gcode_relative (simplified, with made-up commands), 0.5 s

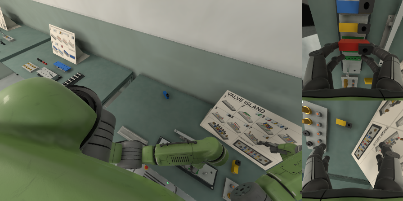R 444 -408 171, 0 1 -100, 95 31 0, 126, tips 18 -74 147, 18 74 147, -18 74 147, -18 -74 147. L 271 -106 92, -1 2 -100, 100 1 -1, 66, tips 18 44 147, 18 -38 147, -18 -29 146, -18 31 146. Base. Camera 94 35 769, 49 30 -82, 52 -86 0

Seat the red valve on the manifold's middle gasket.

T1 G91 G1 X0.0 Y0.3 Z0.1
T2 G91 G1 X-0.2 Y-0.9 Z-5.4 A0.0 B0.0 C-0.3 S50.9
T2 M100 (thumb) 0.0 1.1 0.2
T2 M100 (index) 0.0 -2.3 0.2
T2 M100 (middle) 0.0 -2.3 0.5
T2 M100 (ring) 0.0 1.9 0.7
